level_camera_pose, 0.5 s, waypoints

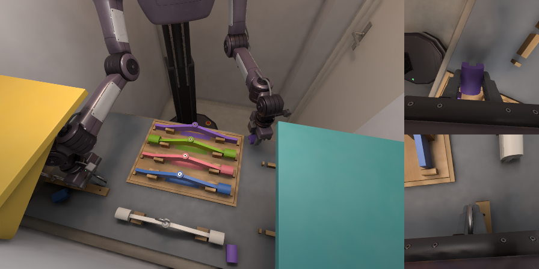R -372 660 220, 23 97 -9, -24 -3 -97, 4. L 219 657 400, 1 100 0, 16 0 -99, 35. Base. Camera 1595, 0 84 54, 100 1 0
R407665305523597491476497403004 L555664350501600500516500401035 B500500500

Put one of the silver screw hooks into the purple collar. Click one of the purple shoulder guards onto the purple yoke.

R434660325519598489472494404000 L533663354500600500481501402025
